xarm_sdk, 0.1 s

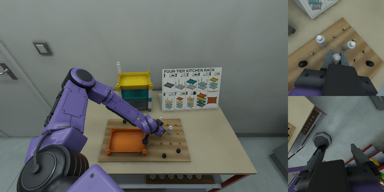R 373 -454 474, 0 0 -100, 0 -100 0, 94. L 513 222 54, 57 -13 -81, -21 -98 0, 25. Base. Head 38 44. Camera 116 50 733, 57 44 -69, 61 -79 0
right.set_servo_cartesian([372.5, -453.7, 474.4, -180.0, 0.0, 0.0])
right.set_gripper_position(850)
left.set_servo_cartesian([513.2, 222.4, 53.7, 179.7, -35.8, -11.9])
left.set_gripper_position(223)
base.move(0.0, 0.0, 0.0)
head.move(37.6, 43.6)

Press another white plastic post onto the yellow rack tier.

right.set_servo_cartesian([372.5, -453.6, 474.5, -180.0, 0.0, 0.0])
left.set_servo_cartesian([513.3, 222.5, 83.6, 179.6, -35.9, -11.9])
left.set_gripper_position(0)
base.move(-0.1, -0.1, 0.0)
head.move(37.5, 43.6)
